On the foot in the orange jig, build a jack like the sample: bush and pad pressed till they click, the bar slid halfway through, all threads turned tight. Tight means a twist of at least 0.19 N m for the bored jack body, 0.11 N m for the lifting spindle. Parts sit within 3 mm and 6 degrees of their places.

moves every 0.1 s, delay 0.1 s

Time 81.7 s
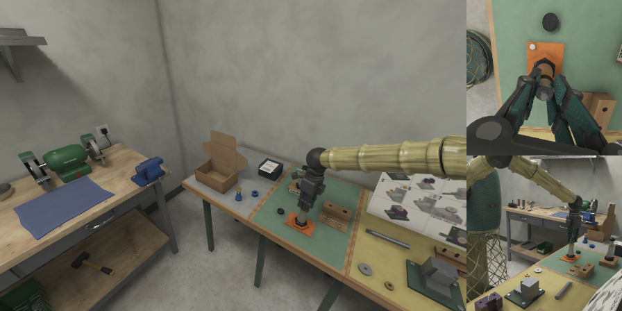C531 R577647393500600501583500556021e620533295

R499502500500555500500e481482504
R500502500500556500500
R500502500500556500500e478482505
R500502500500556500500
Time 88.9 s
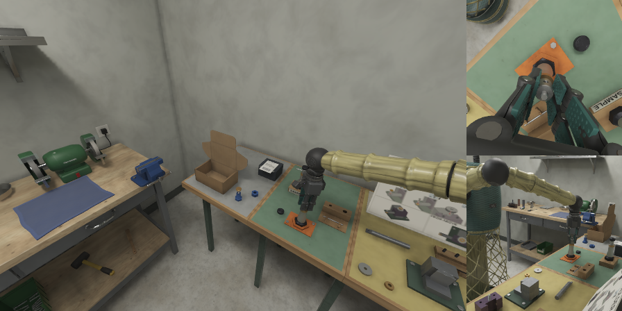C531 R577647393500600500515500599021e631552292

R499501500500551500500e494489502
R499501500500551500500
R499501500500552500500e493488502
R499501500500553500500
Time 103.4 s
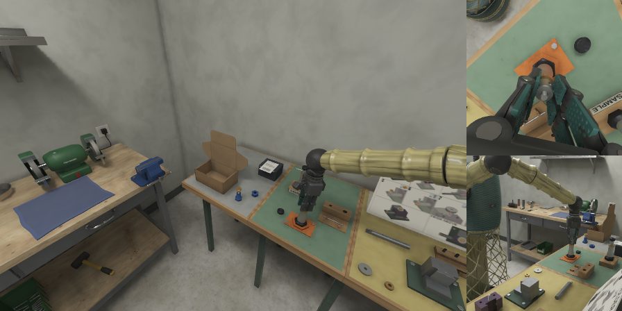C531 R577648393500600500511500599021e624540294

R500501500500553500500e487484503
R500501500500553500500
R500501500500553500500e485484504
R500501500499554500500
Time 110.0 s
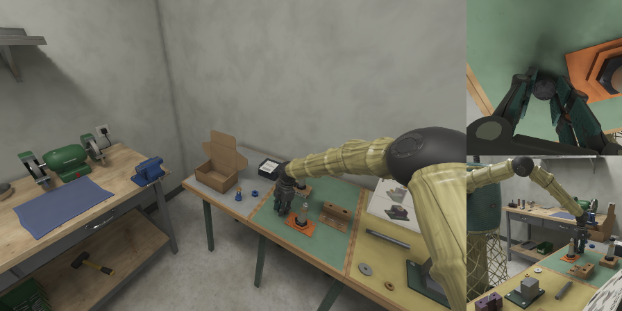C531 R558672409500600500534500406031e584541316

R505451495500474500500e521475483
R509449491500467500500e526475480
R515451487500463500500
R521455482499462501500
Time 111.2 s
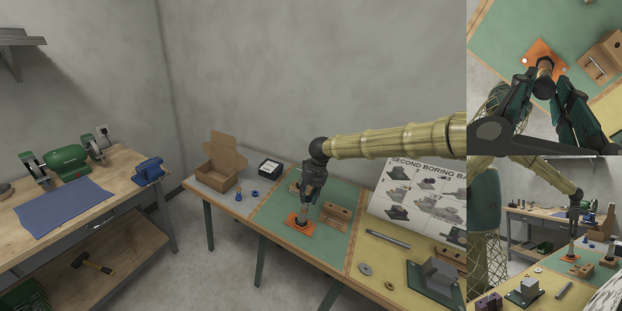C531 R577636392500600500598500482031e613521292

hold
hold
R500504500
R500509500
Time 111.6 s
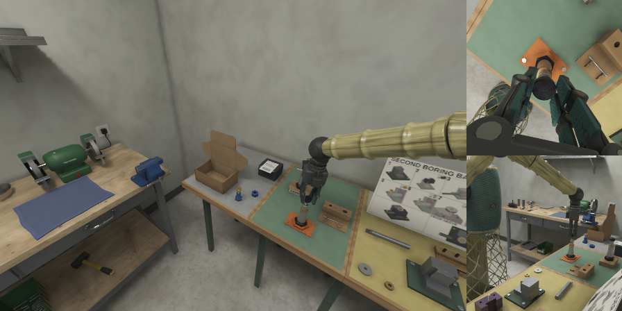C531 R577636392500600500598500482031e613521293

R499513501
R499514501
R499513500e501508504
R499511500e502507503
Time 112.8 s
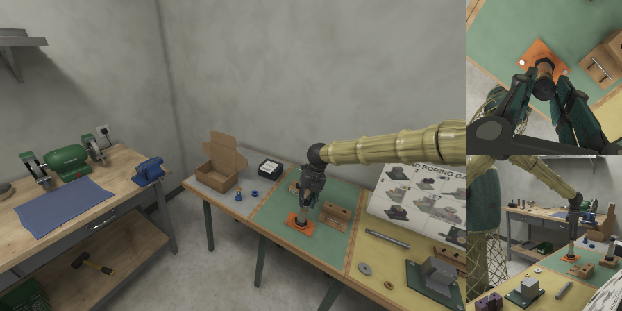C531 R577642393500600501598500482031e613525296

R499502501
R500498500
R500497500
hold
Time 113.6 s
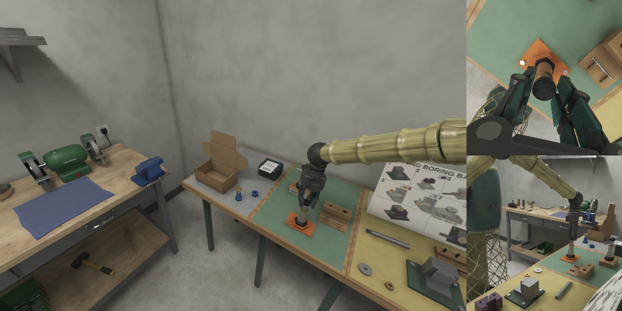C531 R577641393500600501598500481041e613523294

hold
R500497500
R500490500500499500500
R508487502500492500500e509501495
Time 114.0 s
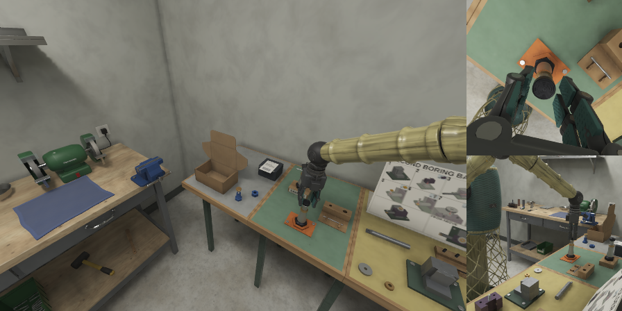C531 R577640393500600501598500481041e613523294

R524489507500482500500e518512494
R538500512499472500500e523523495
R544513515500465500500e524533499
R542525514500460500500e524540501
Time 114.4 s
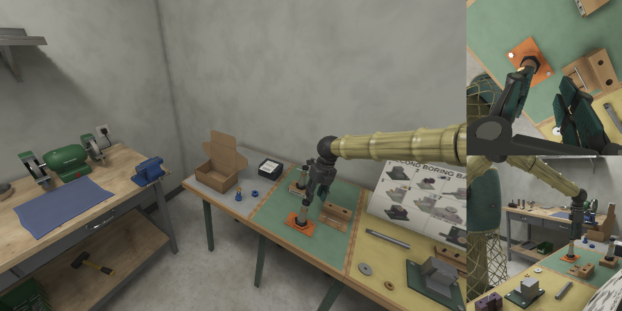C531 R589637396500600500599500513041e619527292

R538532513500458500500e520543503
R532537510500461500500e515541504
R523541507501466500500e511538504
R514537504501475499500e506530504
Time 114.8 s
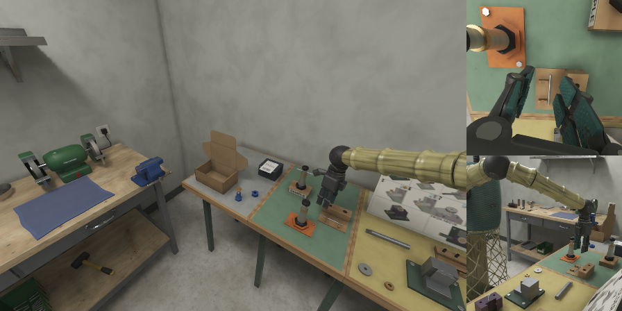C531 R605652401499600499575501567041e628546293

R506527502501485499500
R501515501501493500500
hold
hold
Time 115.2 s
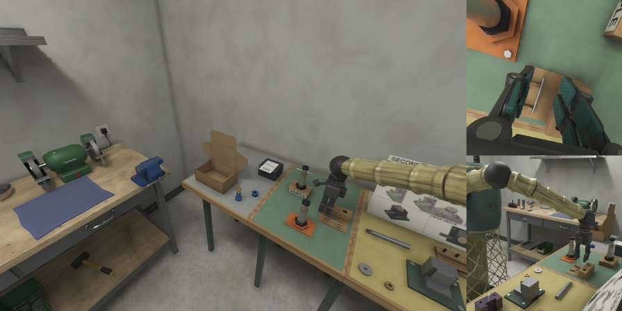C531 R608662402499600500560500580041e630555294

R500500500500500499500
hold
R498500501500500500475
hold
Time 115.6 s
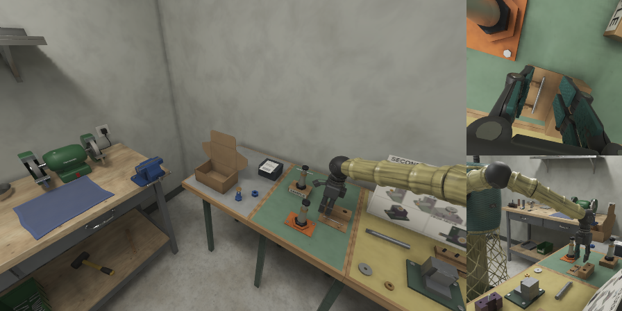C531 R608662402500600500560500580041e629555294

hold
hold
hold
hold
R499503501
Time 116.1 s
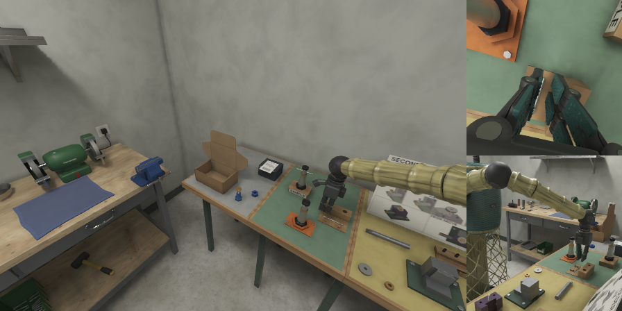C531 R607662402500600500560500580016e629555294

R495508503500501500500
R493515505
R495522504
R498523502
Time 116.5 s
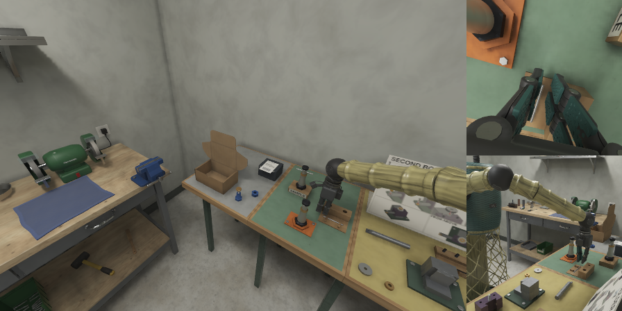C531 R605667404500600500560500580016e628557296

R499518500e499513504
R499510500e501508500
R500503500
R500500500
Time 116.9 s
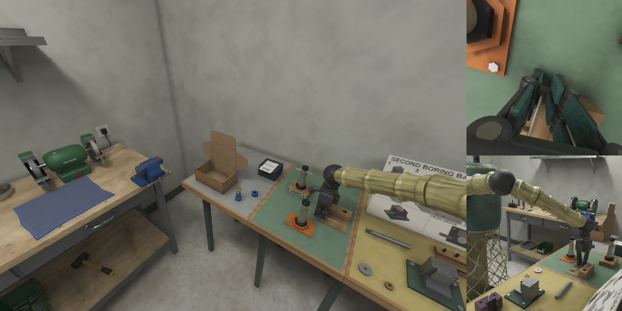C531 R605673404500600500560500580016e627563298

R499500500
hold
R500500500500501500484
hold
R500500500500500500500
hold
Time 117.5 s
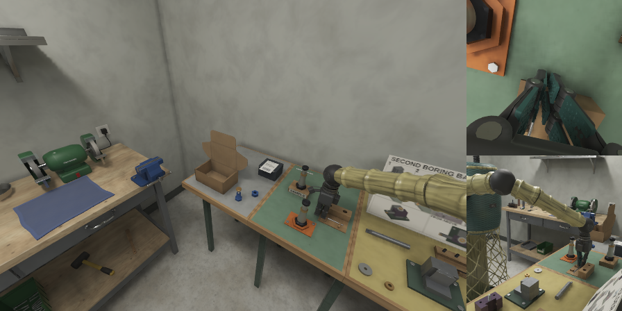C531 R605674404500600500561500579005e627563298

R500496500
R500488500
R499475500
R499462500e502479494
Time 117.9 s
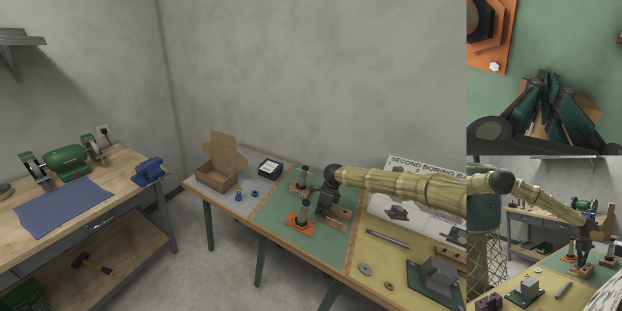C531 R605671404500600500561500579005e627561298

R499453500e503475491
R498448500499501500500e501472491
R493446501e497470493
R485447502499501500500e493471495
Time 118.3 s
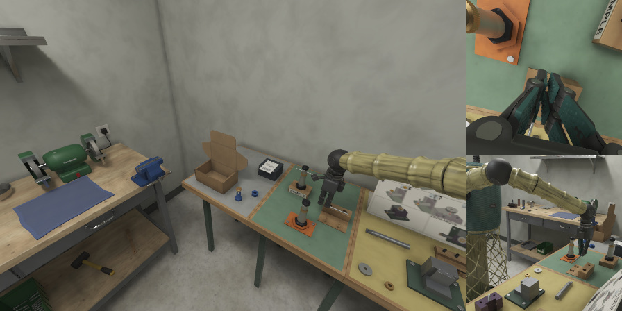C531 R605652404500600501561500579005e627550294

R475453504e487473500
R464461506500501500500e482477505
R455473507e479484510
R449484508500501500500e476490514
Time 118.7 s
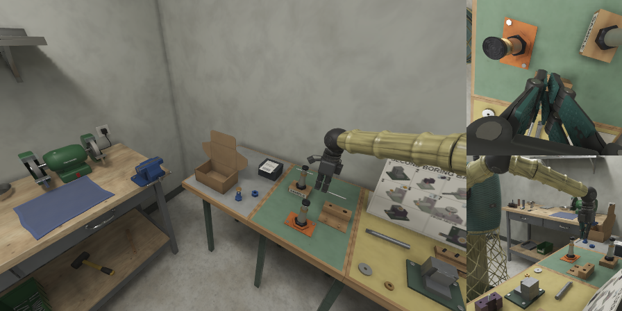C531 R594631406500600500562500578005e622538294

R447492509500501500500e472493517
R446499509e471497518
R446506509500501500500e471502519
R449515508e471507520
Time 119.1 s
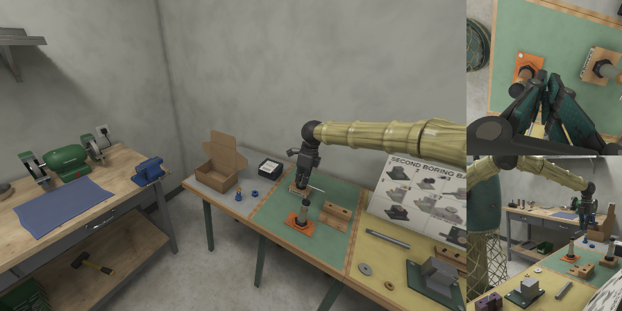C531 R572627410500600500563500577005e611535301

R459527507e477515518
R473538505e485521515
R488538502e493521511
R496530500
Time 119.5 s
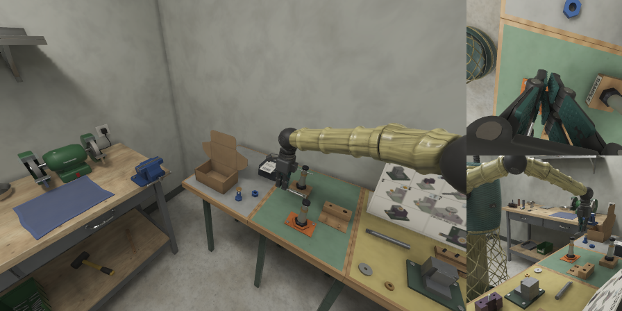C531 R554638413501600500564500577005e601541309

R500516499500501500500
R499506499
hold
hold
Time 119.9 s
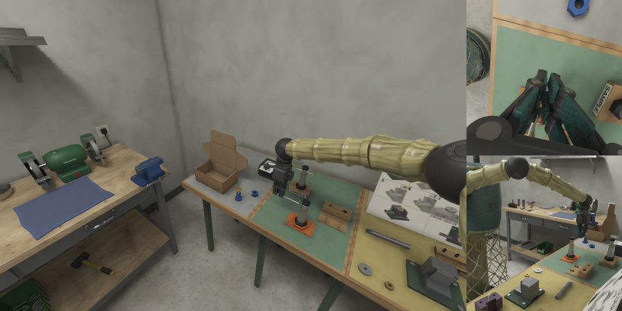C531 R553647413500600500565500576005e599545311

R502499500
R503499498
R504499497
R505500495
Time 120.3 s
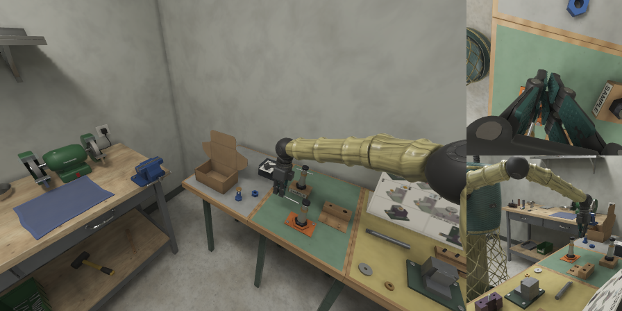C531 R553647413500600500565500576005e600545311

R507500494
R507499494
R507499495
R504500496
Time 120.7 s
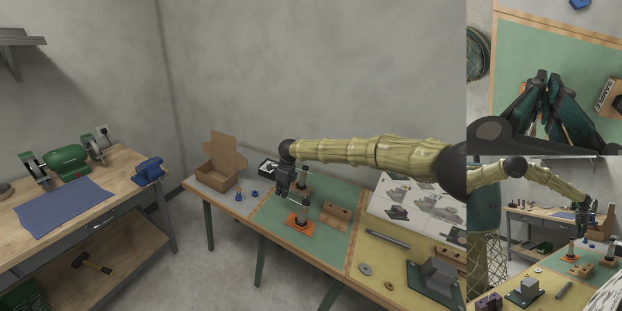C531 R556647410500600500565500576005e602543309

R502500498500500500500
hold
hold
R503499497
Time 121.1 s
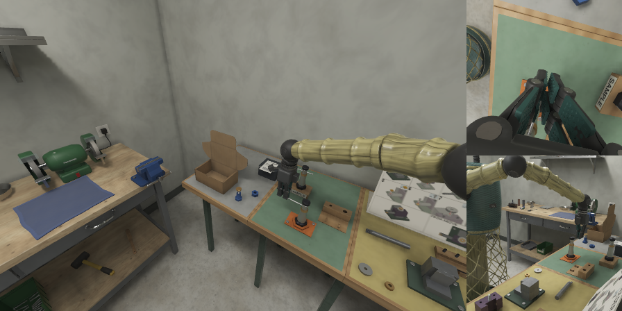C531 R557647409500600500565500576005e604543309

R507499494
R511499491
R513500489e515498491
R512500490
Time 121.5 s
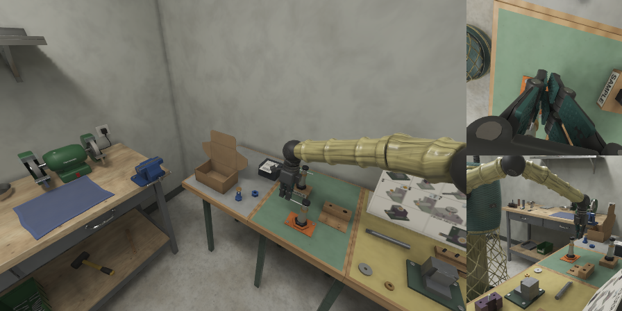C531 R560647407500600500565500576005e606541307

R511500490
R510499491
R509499492
R506500495
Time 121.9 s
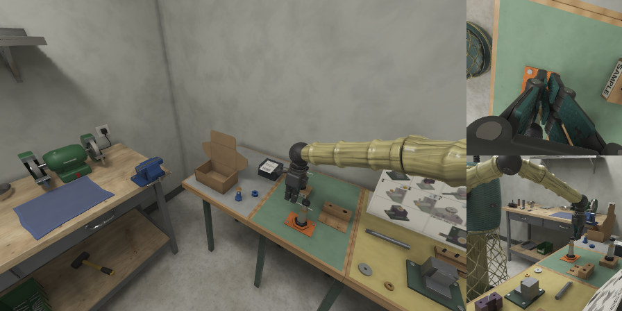C531 R565647403500600500565500576005e611540303

R502500498500501500500
hold
hold
hold
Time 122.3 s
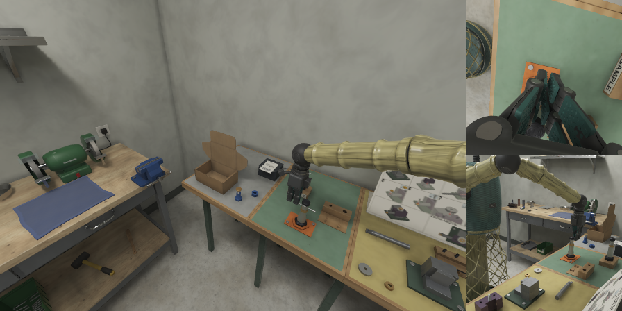C531 R567647401500600500565500576005e613539302

R500500500
R500500500500500500540
R500500500500500500540
R500500500500500500540
R500500500500500500536
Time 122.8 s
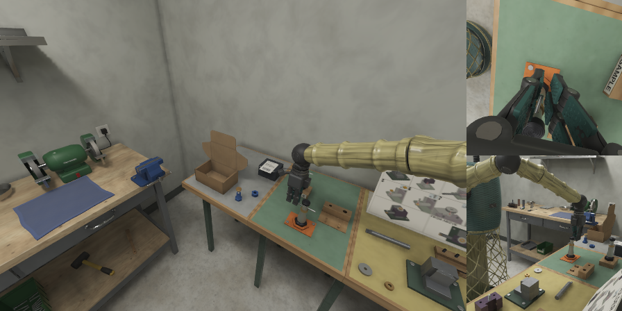C531 R567647401500600500565500576024e613539302

hold
hold
R499497500
R499492500
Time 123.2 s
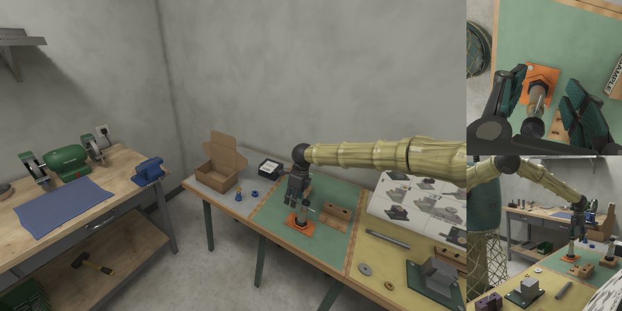C531 R567647401500600500565500576060e613540302

R499482500
R498471501e501488494
R497464502
R496464503
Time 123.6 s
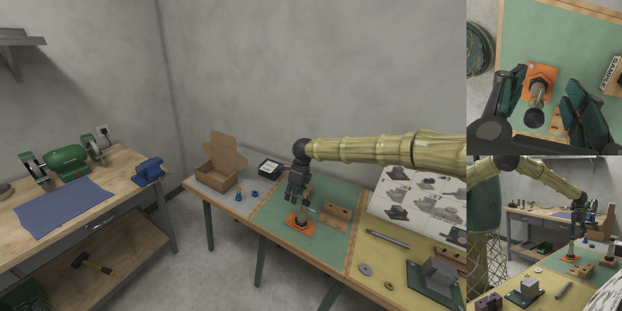C531 R566639402500600500565499576060e612536301

R495469504
R496480504
R498489502
hold
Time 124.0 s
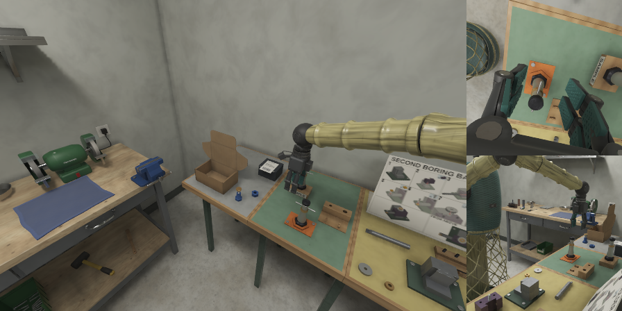C531 R565626403500600500565500576060e610529299

hold
hold
hold
hold
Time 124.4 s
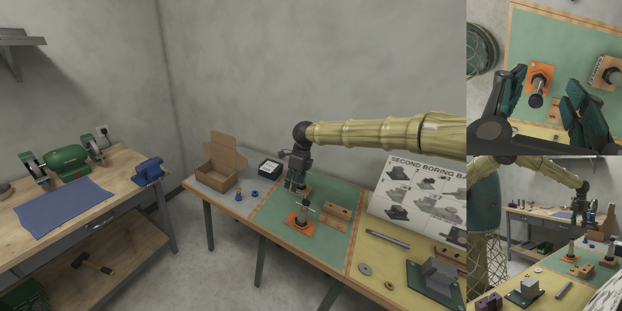C531 R564625403500600500565500576060e610529299

hold
hold
hold
hold
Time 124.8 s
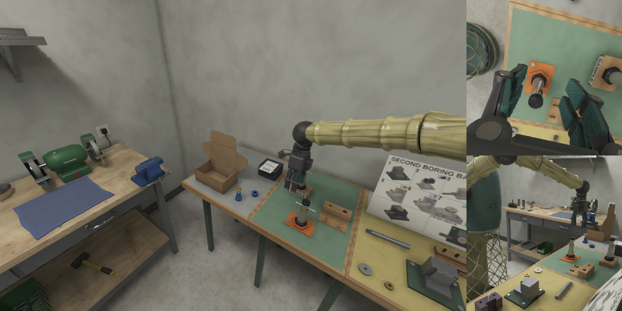C531 R564625403500600500565500576060e610529299

hold
hold
hold
hold
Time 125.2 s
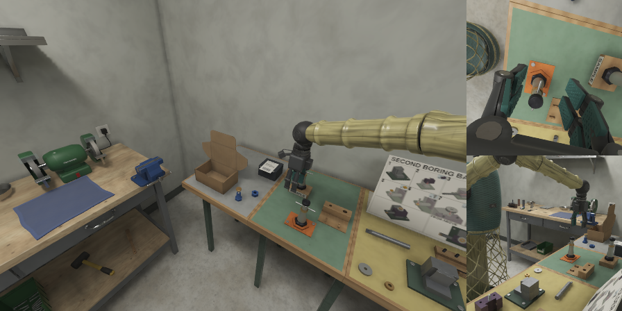C531 R564625403500600500565500576060e610529299

done
